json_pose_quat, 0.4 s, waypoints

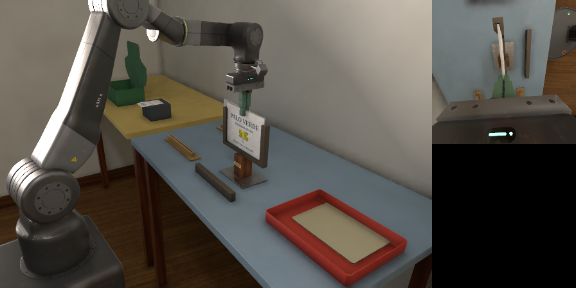R 648 7 228, 0 0 -100, -99 11 0, 2. Base. Camera -14 -720 548, 55 73 -40, 80 -60 0
{"arm": {"position": [0.648, 0.007, 0.228], "rotation": [0.000, 0.668, -0.744, 0.001], "gripper": 0.002}, "base": [0.000, 0.000, 0.000]}

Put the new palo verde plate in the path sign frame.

{"arm": {"position": [0.648, 0.007, 0.226], "rotation": [0.001, 0.668, -0.744, 0.000], "gripper": 0.042}}
